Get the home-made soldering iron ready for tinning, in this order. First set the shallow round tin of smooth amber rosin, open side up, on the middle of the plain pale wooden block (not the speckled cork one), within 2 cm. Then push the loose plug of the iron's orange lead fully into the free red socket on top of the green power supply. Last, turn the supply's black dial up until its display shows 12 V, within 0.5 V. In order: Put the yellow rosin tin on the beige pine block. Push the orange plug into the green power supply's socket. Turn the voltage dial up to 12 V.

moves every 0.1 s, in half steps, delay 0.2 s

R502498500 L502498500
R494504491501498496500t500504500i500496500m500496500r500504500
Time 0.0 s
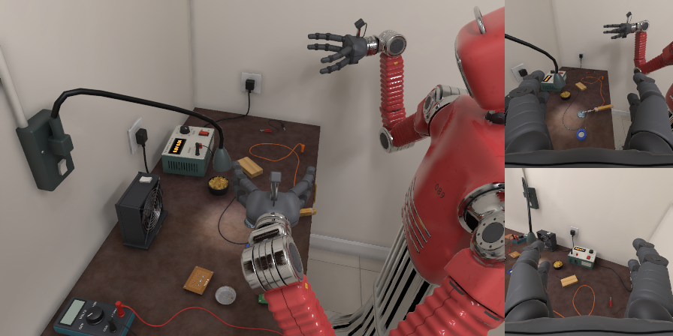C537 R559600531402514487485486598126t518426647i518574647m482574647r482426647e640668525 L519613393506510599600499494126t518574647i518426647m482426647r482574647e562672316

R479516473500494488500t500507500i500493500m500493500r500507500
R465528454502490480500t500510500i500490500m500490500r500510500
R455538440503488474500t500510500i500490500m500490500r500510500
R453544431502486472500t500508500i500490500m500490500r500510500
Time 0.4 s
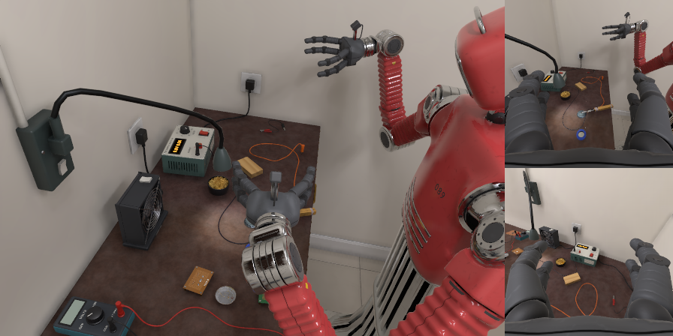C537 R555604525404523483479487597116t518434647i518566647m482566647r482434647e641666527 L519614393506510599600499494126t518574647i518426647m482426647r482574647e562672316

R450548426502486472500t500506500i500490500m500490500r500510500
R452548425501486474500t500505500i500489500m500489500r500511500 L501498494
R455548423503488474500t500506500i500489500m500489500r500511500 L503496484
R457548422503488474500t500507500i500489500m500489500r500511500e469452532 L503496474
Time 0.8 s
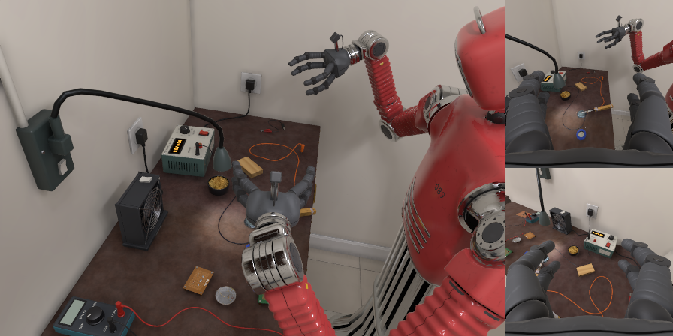C537 R544615509413542474467491594094t518443647i518553647m482553647r482447647e640658534 L519614392506510599600499495126t518574647i518426647m482426647r482574647e562672315

R457548420503488476500t500508500i500489500m500489500r500511500e457454528 L505498464
R458548418503490478500t500508500i500496500m500496500r500504500e446458522 L505498458
R462548417502492480500t500508500i500496500m500496500r500504500e431472508 L506498452
R466546417504492482500t500508500e418494491 L506498450
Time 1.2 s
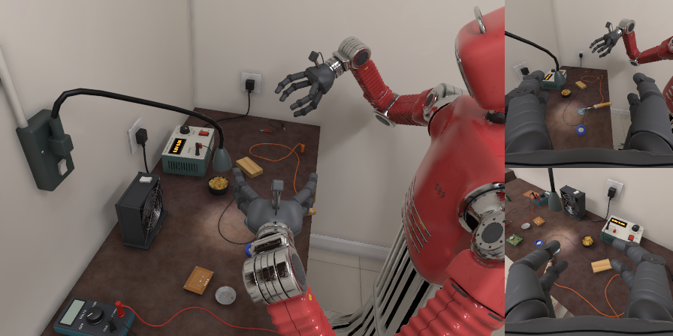C537 R534627491425559468458496591073t518453647i518542647m482542647r482458647e631647541 L519613385505510599600499495126t518574647i518426647m482426647r482574647e564672311

R466546417504494482500t500502500i500490499m500490499r500510499e407512475 L506496450
R467544415504494482500t500517497i500469493m500469493r500531493e406522462 L506498450
R471544412503494484500t500502500i500501500m500501500r500499500e410526453 L507498448
R472546408503496486500t500499500e416530444 L509498449
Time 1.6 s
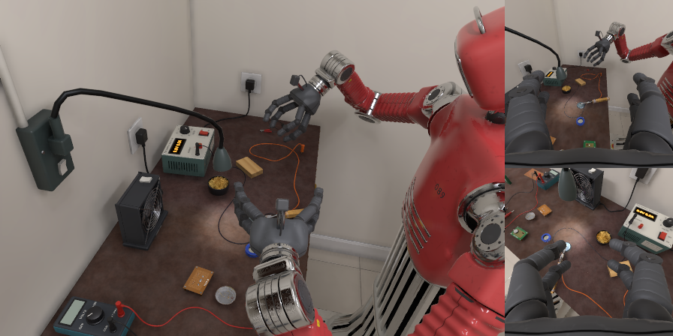C537 R526639473436569467454500589052t518462647i518530646m482530646r482470646e611648536 L520614374505510599600499495126t518574647i518426647m482426647r482574647e567672306

R476544411504498489500e424528441 L507498455
R476542409504498491500i500507500m500507500r500493500e430526436 L506496460
R478542408504500493500e434524433 L505496464
R479542406504500493500e439522428 L504498472
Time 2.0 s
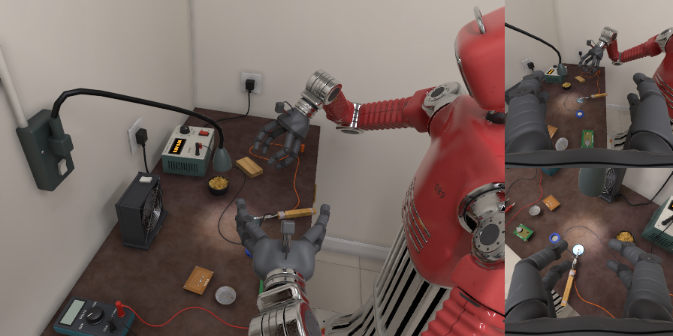C537 R520650453444576468452502588061t518461647i518538647m482538647r482462647e594654523 L522613364505510599600499495126t518574647i518426647m482426647r482574647e570671302

R479538406506500493500e444520425 L502498480
R479536406505500495500e449516422 L502496488
R479534404503500495500e453514423
R477532403503502496500e456510419
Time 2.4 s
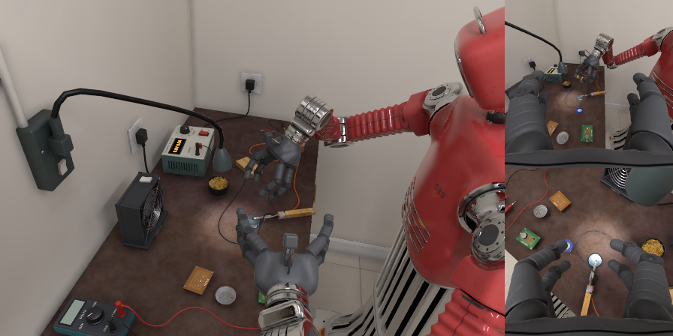C537 R515659432448580471452501588062t518461647i518539646m482539646r482461646e581659507 L522613359506510599600499494126t518574647i518426647m482426647r482574647e571670300

R475528403503502496500e457500424 L502498500
R473526403503500496500e452480435
R471524402503500496500e455476431
R469520404503500496500e463484421
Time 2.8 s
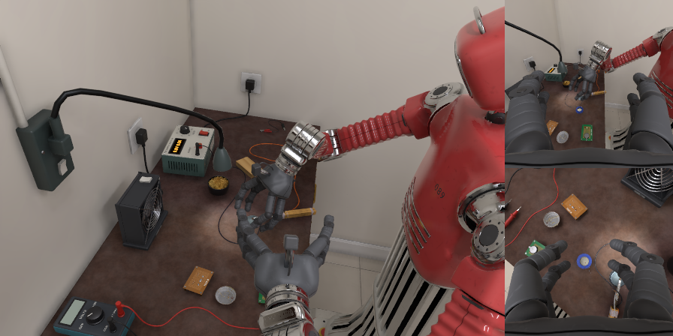C537 R509667411451583473453500588062t518461647i518539646m482539646r482461646e570658490 L522613359506510599600499494126t518574647i518426647m482426647r482574647e571670300

R467520405e471488414
R464520407500500498500e477488415
R464520409500500498500e479484414
R469522424500500498500e481476435
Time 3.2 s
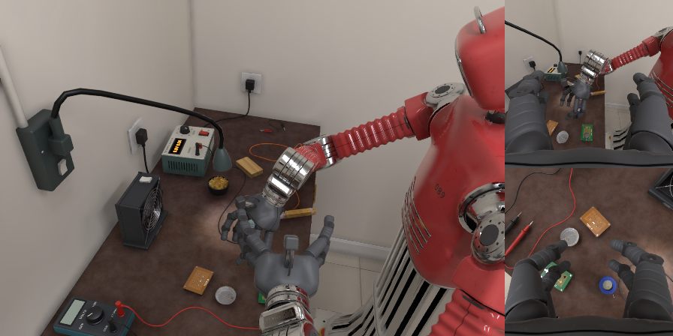C537 R501672389453585475453500588062t518461647i518539646m482539646r482461646e563654471 L522614359506510599600499494126t518574647i518426647m482426647r482574647e571670300

R472526439e481470455
R481526461e489480475
R492524482e496492491
R497514495e498498500
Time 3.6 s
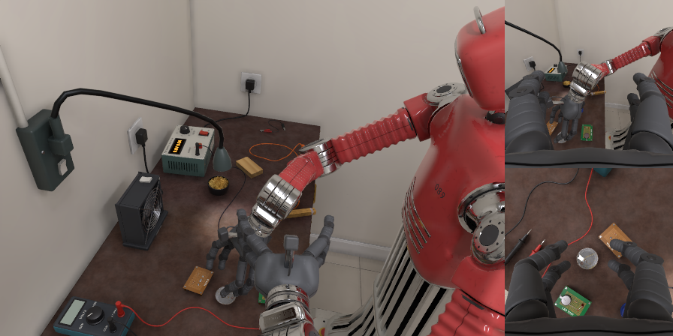C537 R495678376454586476453500588062t518461647i518539646m482539646r482461646e559649460 L522614359506510599600499494126t518574647i518426647m482426647r482574647e571670300

R500504500
R502498500500500500500
hold
hold
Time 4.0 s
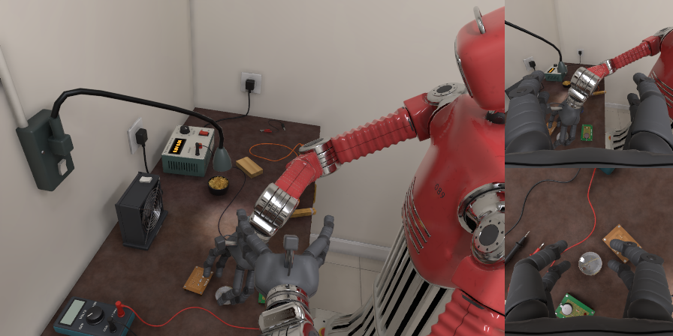C537 R495680375454585476453500588062t518461647i518539646m482539646r482461646e559648460 L522614359506510599600499494126t518574647i518426647m482426647r482574647e571670300

hold
hold
R502494500 L502494498
hold
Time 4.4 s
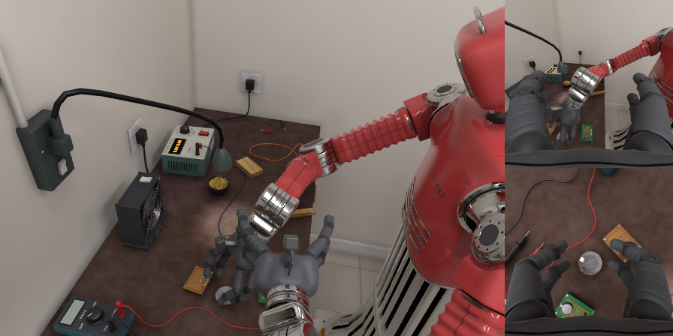C537 R495680375454585476453500588062t518461647i518539646m482539646r482461646e559648460 L522613359506510599600499494126t518574647i518426647m482426647r482574647e571670300

hold
R500500500
R500514500
R502528502
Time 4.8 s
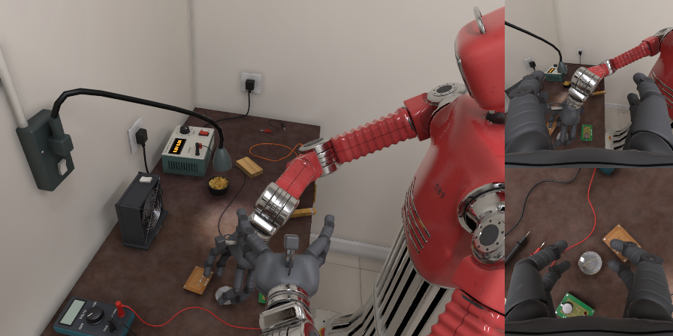C537 R495680375454585476453500588062t518461647i518539646m482539646r482461646e559648460 L522613359506510599600499494126t518574647i518426647m482426647r482574647e571670300

R502532502
R500532502
R500522500
R502512500
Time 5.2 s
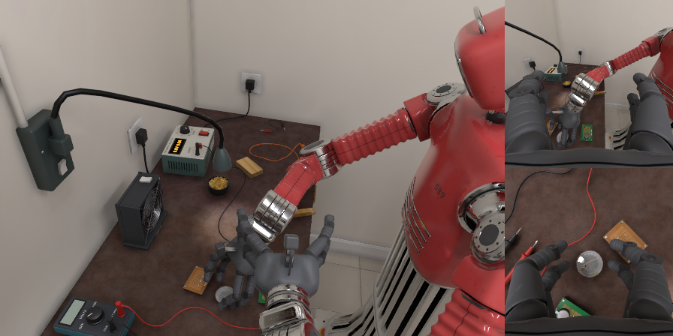C537 R494687376454585476453500588062t518461647i518539646m482539646r482461646e560651461 L522613359506510599600499494126t518574647i518426647m482426647r482574647e571670300

R502504500
hold
L502498500
hold
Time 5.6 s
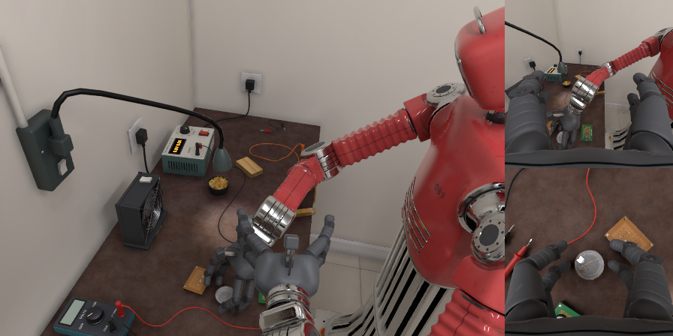C537 R495689376454585476453500588062t518461647i518539646m482539646r482461646e561652461 L522613359506510599600499494126t518574647i518426647m482426647r482574647e571670300

Rm500490500r500510500
Rm500489500r500511500
hold
hold
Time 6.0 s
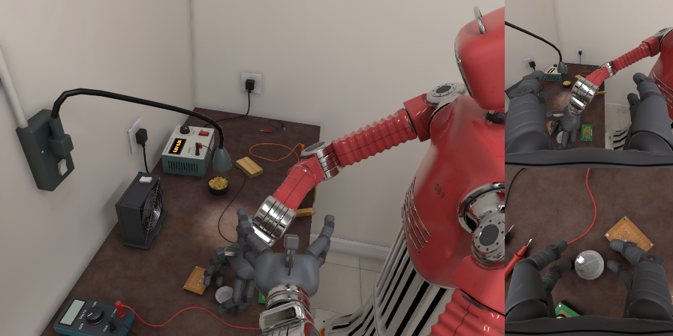C537 R495689376454585476453500588062t518461647i518539646m482533647r482468647e561652461 L522613359506510599600499494126t518574647i518426647m482426647r482574647e571670300

Rm500494500r500506500
Rm500491499r500509499
Rm500488499r500512499
Rm500486498r500514498
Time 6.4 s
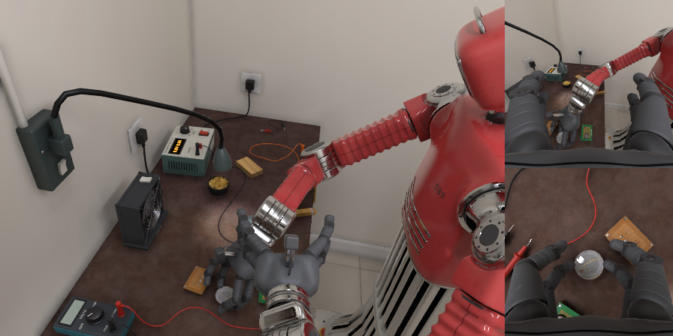C537 R495689376454585476453500588062t518461647i518539646m482531647r482470647e561652461 L522613359506510599600499494126t518574647i518426647m482426647r482574647e571670300

Rm500484497r500516497
Rm500482495r500517495
hold
hold
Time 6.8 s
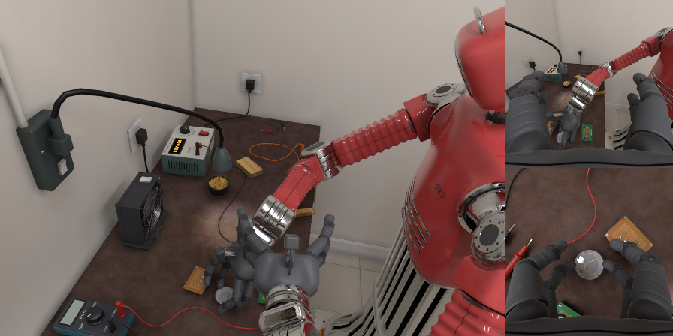C537 R495689376454585476453500588062t518461647i518539646m482530648r482470648e561652461 L522613359506510599600499494126t518574647i518426647m482426647r482574647e571670300

R502484502
R503470507
R508456522
R514448542
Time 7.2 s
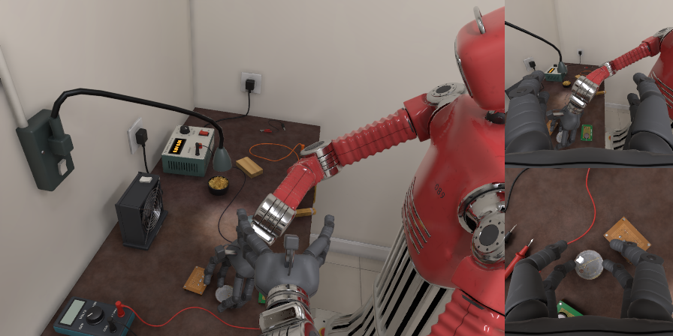C537 R495685377454585476453500588062t518461647i518539646m482530647r482470647e560651462 L522613359506510599600499494126t518574647i518426647m482426647r482574647e571670300

R521450568500502500500e503500562
R526462589e514510581
R530476600500502500500
R530488600500504500500
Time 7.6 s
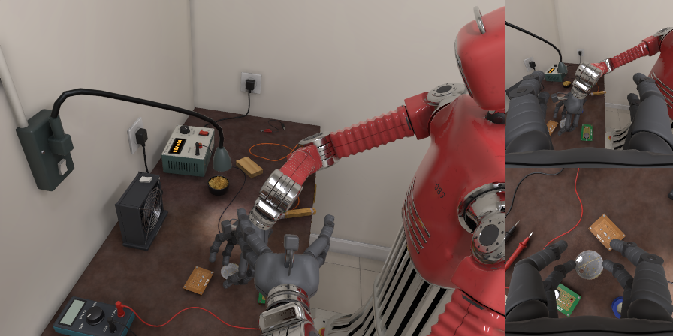C537 R500676393453585476454500589062t518461647i518539646m482530647r482470647e561650475 L522613359506510599600499494126t518574647i518426647m482426647r482574647e571670300

R530496602
R529500604500504500500
R531504605502504500500e549510588
R532506603502504500500e556508583
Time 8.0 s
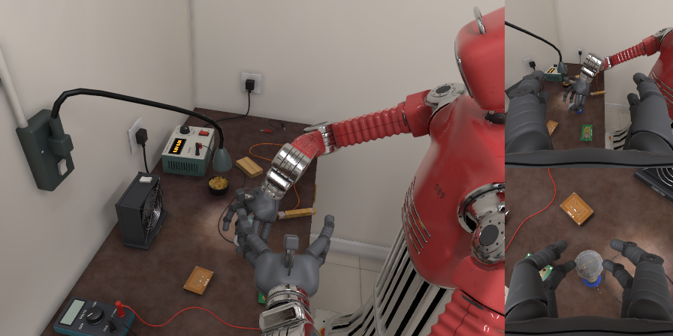C537 R505676413452585477456500590062t518461647i518539646m482530647r482470647e568652496 L522613359506510599600499494126t518574647i518426647m482426647r482574647e571670300

R528506602500506500500e558502584
R525504603500506500500e562494582
R519500606500508498500e562488576
R509492606500510500500
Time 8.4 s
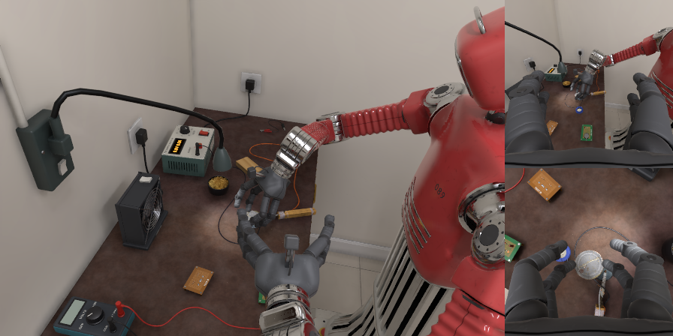C537 R512678436451585479460499592062t518461647i518539646m482530647r482470647e582653514 L522613359506510599600499494126t518574647i518426647m482426647r482574647e571670300

R498490606500510500500
R491486604500508498500
R489486604500506498500
R488486608500506500500
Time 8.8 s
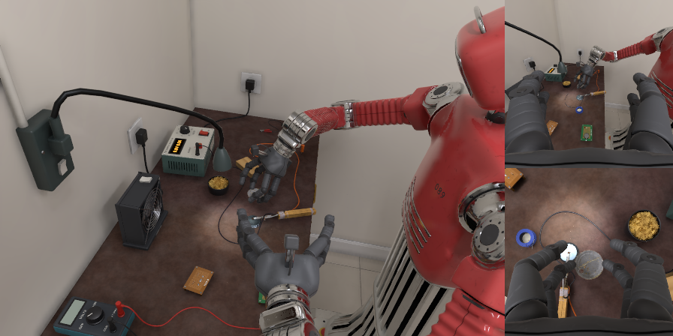C537 R512676459450585482466500594062t518461647i518539646m482530647r482470647e594647528 L522613359506510599600499494126t518574647i518426647m482426647r482574647e571670300

R488490606500506500500
R489494602500504498500
R489498604500504498500
R492502598500506500500
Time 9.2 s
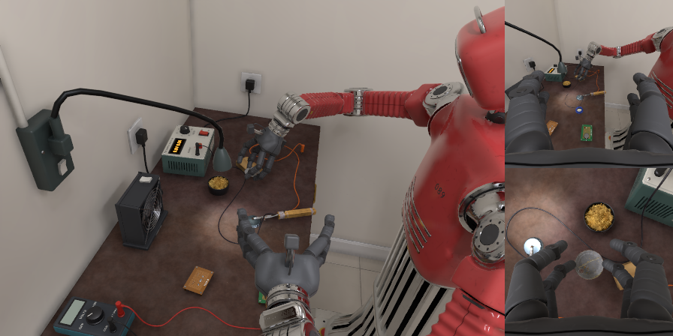C537 R509674482450585484470500595062t518461647i518539646m482530647r482470647e604640538 L522613359506510599600499494126t518574647i518426647m482426647r482574647e571670300

R495512585
R495518564
R496520538500502500500
R499518516
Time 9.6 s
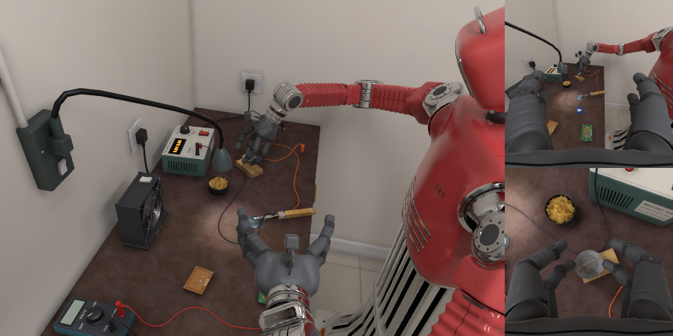C537 R507677501450585485472500596062t518461647i518539646m482530647r482470647e612636542 L522613359506510599600499494126t518574647i518426647m482426647r482574647e571670300

R501512504
R502502500
R502498500
hold
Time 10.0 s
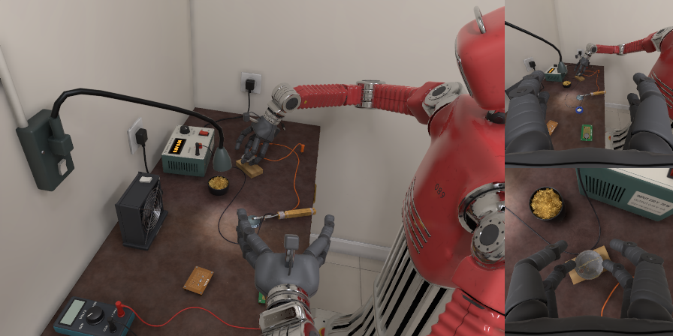C537 R507680503450585485473500596062t518461647i518539646m482530647r482470647e613637542 L522613359506510599600499494126t518574647i518426647m482426647r482574647e571670300

hold
R502504498
R504512499
R504518499
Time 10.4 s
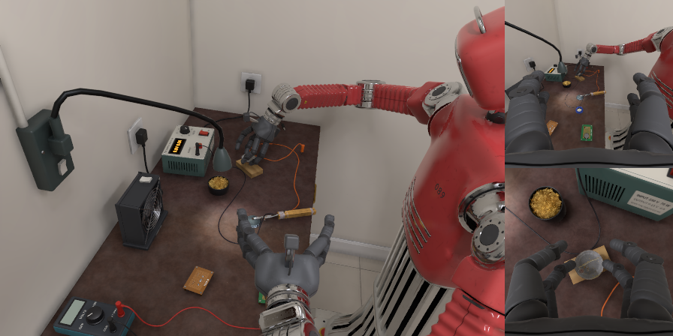C537 R507681503450585486473500596062t518461647i518539646m482530647r482470647e613637542 L522613359506510599600499494126t518574647i518426647m482426647r482574647e571670300

R502516500502502500500
R502510498
R502504498
hold
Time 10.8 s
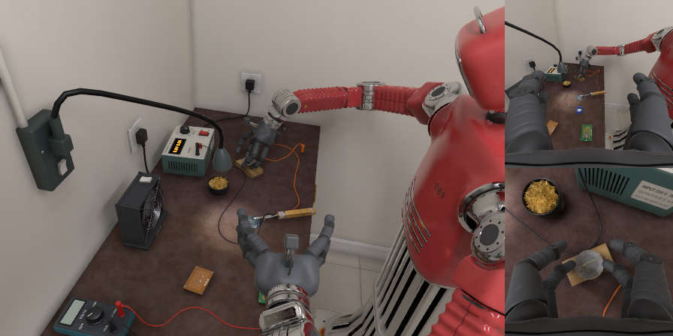C537 R508685503450586487474500596062t518461647i518539646m482530647r482470647e613638542 L522613359506510599600499494126t518574647i518426647m482426647r482574647e571670300

hold
Rm500499500r500502500
Rr500501500
Rm500499500r500501500
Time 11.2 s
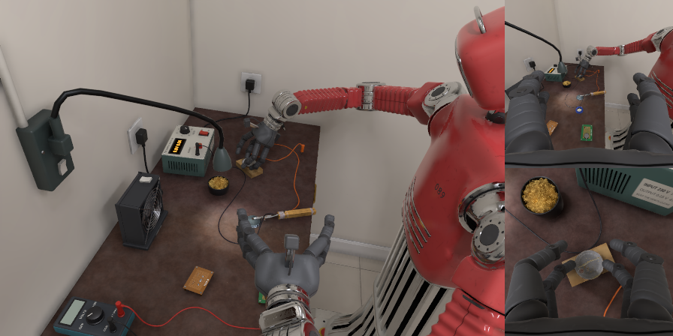C537 R508685503450586487474500596062t518461647i518539646m482531647r482469647e613639542 L522613359506510599600499494126t518574647i518426647m482426647r482574647e571670300

Rt500499500i500501500m500499500r500500499
Rt500498500i500502500m500501500r500499500
hold
Rt500496500i500504500m500503500r500497500
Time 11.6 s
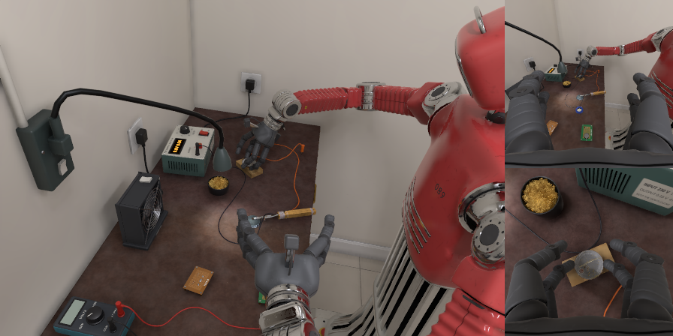C537 R508685503450586487474500596064t518460647i518540646m482532648r482468647e613639542 L522613359506510599600499494126t518574647i518426647m482426647r482574647e571670300

Rt500495500i500505500m500506499r500494500
Rt500497500i500503500m500508499r500492499
Rt500499500i500501500m500508499r500492499
R502496500t500502500i500499500
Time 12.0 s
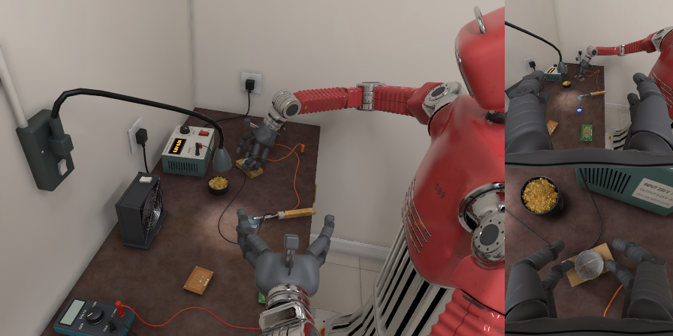C537 R508685503450586487474500596072t518456647i518544646m482537647r482463647e613639542 L522613359506510599600499494126t518574647i518426647m482426647r482574647e571670300

R502484500i500498500
R504470501500504500500t500502500r500499500
R511462504500514498500
R521462508500522498500
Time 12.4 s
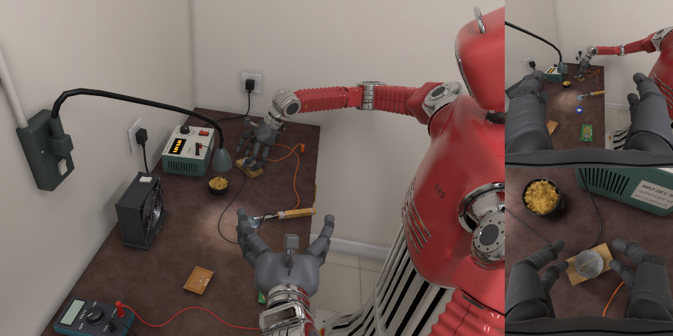C537 R508682503450586487475500597069t518457647i518543646m482542647r482458646e613638542 L522613359506510599600499494126t518574647i518426647m482426647r482574647e571670300

R529472510498528498500
R534486511498534498500
R534498511500538498500
R534502513500538498500
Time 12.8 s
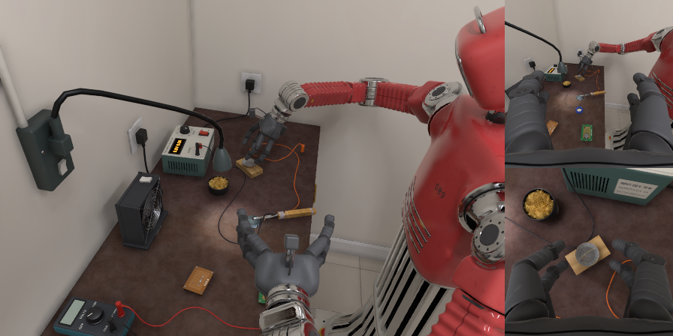C537 R515677506450586499499500600069t518458647i518542646m482542647r482458646e616635544 L522613359506510599600499494126t518574647i518426647m482426647r482574647e571670300

R534506513498536498500
R536508514498536498500
R545504518500536498500
R556496524501538496500
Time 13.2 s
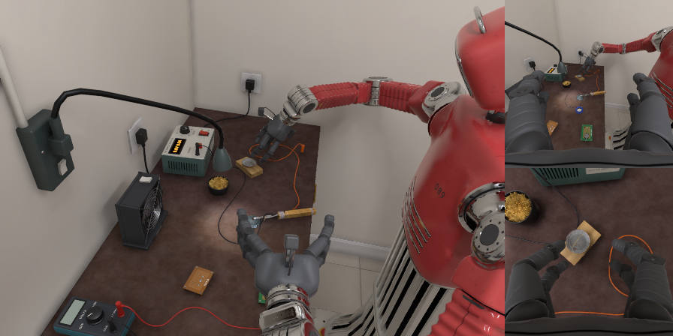C537 R521678509452587511524501597068t518458647i518542646m482542647r482458646e620635545 L522613359506510599600499494126t518574647i518426647m482426647r482574647e571670300

R572488529499538496500
R581482535498536498500
R586484536498536498500
R585488534499536496500
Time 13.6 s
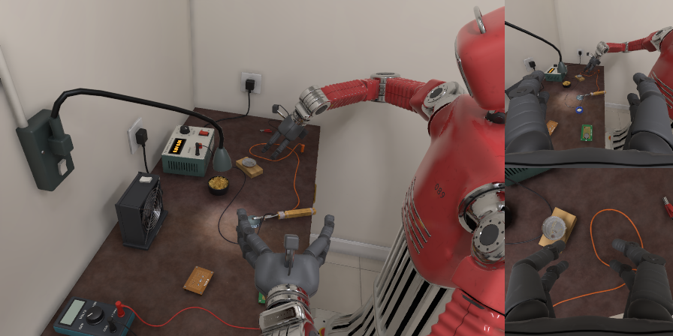C537 R536677516459588523550501587068t518458647i518542646m482542647r482458646e629629548 L522613359506510599600499494126t518574647i518426647m482426647r482574647e571670300

R579494533499536496500
R573500532498534498500
R564506528498530498500
R551510521499524496500
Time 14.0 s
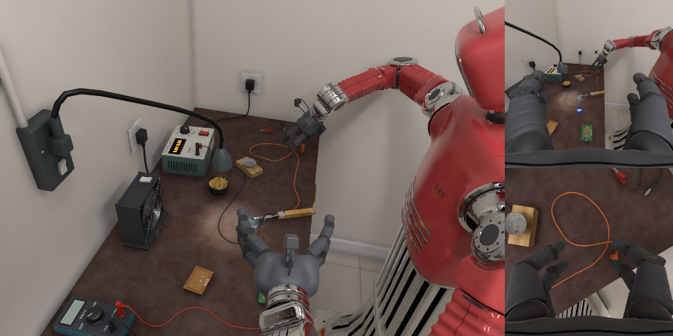C537 R554676523468589532571501570068t518458647i518542646m482542647r482458646e641616551 L522613359506510599600499494126t518574647i518426647m482426647r482574647e571670300

R532516513498516498500
R517518508500508500500
R509510504
hold
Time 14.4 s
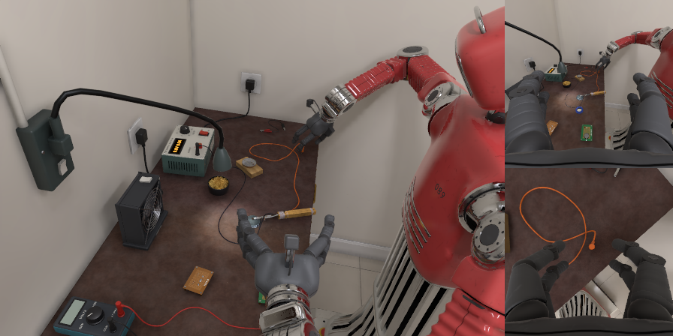C537 R562679527473590535580500560068t518458647i518542646m482542647r482458646e645610551 L522613359506510599600499494126t518574647i518426647m482426647r482574647e571670300

hold
hold
R500512498t500503500i500496500m500496500r500504500
R501528496t500505500i500495500m500495500r500505500
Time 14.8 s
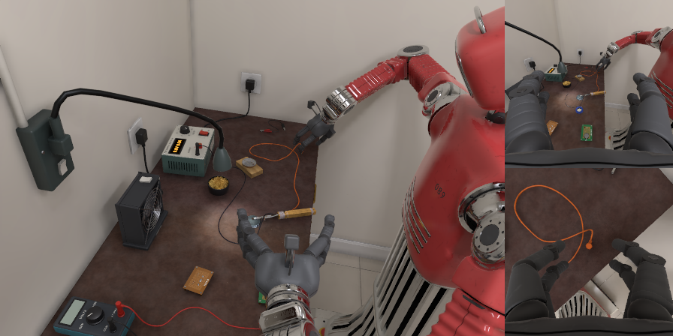C537 R563680527473590536580500560068t518458647i518542646m482542647r482458646e645610551 L522613359506510599600499494126t518574647i518426647m482426647r482574647e571670300

R500534498t500505500i500495500m500495500r500505500
R502528500t500505500i500495500m500495500r500505500
R502520498500502500500t500505500i500495500m500495500r500505500
R502514498t500505500i500495500m500495500r500505500
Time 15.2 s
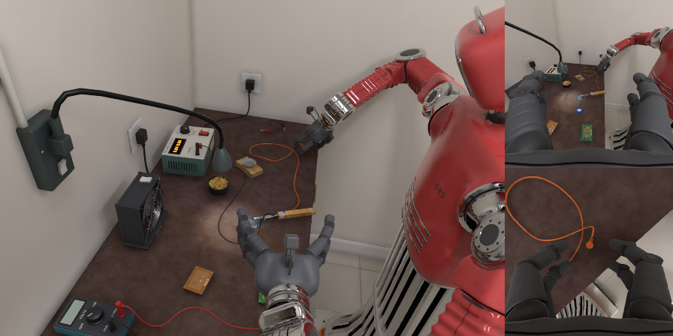C537 R562686527473590535580500560058t518463647i518537646m482537647r482463646e644614551 L522613359506510599600499494126t518574647i518426647m482426647r482574647e571670300

R500506500t500505500i500495500m500495500r500505500
Rt500505500i500495500m500495500r500505500
Rt500505500i500495500m500495500r500505500
Rt500505500i500495500m500495500r500505500
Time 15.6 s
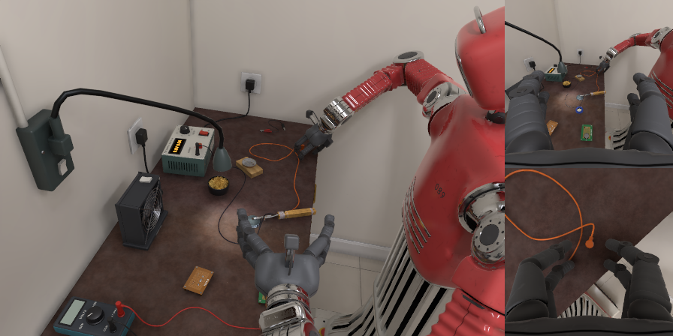C537 R562689526474590536580500559046t518470647i518531647m482531647r482469647e643615551 L522613359506510599600499494126t518574647i518426647m482426647r482574647e571670300

Rt500505500i500495500m500495500r500505500
Rt500505500i500495500m500495500r500505500
Rt500505500i500495500m500495500r500505500
Rt500505500i500495500m500495500r500505500
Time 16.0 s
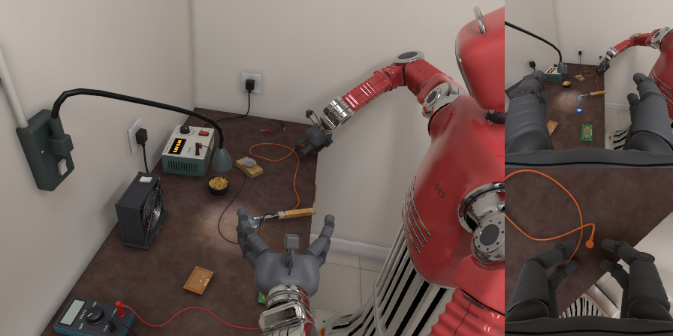C537 R562689526474590536580500559033t518476647i518526647m482525647r482474647e643615551 L522613359506510599600499494126t518574647i518426647m482426647r482574647e571670300

Rt500505500i500495500m500495500r500505500
Rt500505500i500495500m500495500r500505500
Rt500505500i500495500m500495500r500505500
Rt500505500i500495500m500495500r500505500
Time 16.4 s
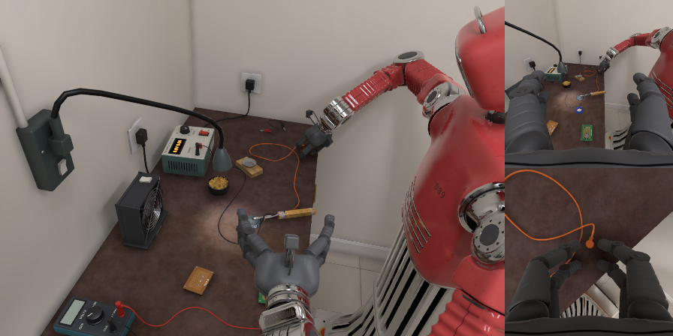C537 R562689526474590536580500559021t518482647i518520647m482519647r482480647e643615551 L522613359506510599600499494126t518574647i518426647m482426647r482574647e571670300

Rt500505500i500495500m500495500r500505500
Rt500505500i500495500m500495500r500505500
Rt500505500i500495500m500495500r500505500
Rt500505500i500498500m500495500r500505500
